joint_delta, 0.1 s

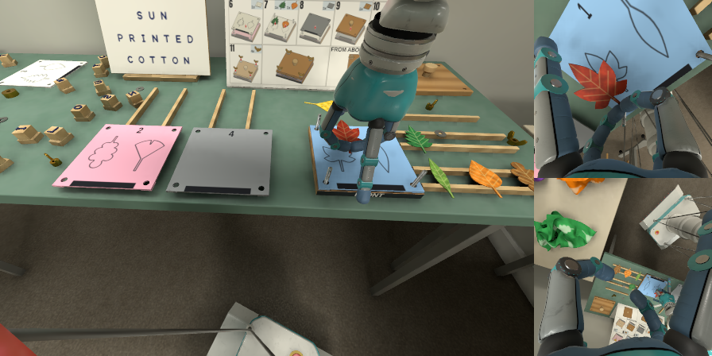R joints 97 99 -59 112 -59 112 133, 322 -402 1245, 0 0 -100, 0 100 0, 30, tips 0 -22 111, 96 0 108, 0 21 111, -96 0 108. L joints 82 21 -91 89 -100 72 19, 411 22 857, 3 2 -100, 39 -92 -1, 0, tips 0 5 111, 88 0 115, 0 -6 111, -85 0 117. Torso joints 485. Base. Head 25 50. Camera 146 32 1074, 58 27 -77, 42 -91 0

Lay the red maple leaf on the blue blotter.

R500500500500500500499501t500500500i500500500m500500500r500500500 L483488489482483485498500t500497497i500500500m500505496r496500497 B500500500 E499500
